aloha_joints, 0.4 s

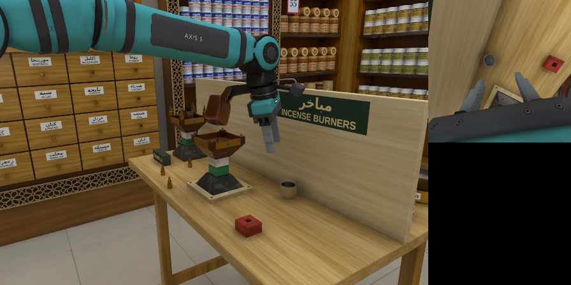R joints 11 8 92 -4 69 -122, 766 -152 173, 18 -10 -98, -91 -38 -13, 60. Camera 110 -587 395, 68 68 -27, 70 -72 -3
[0.193, 0.136, 1.604, -0.067, 1.199, -2.131, 0.54]

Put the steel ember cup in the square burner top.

[0.234, 0.128, 1.666, -0.066, 1.032, -2.531, 0.54]
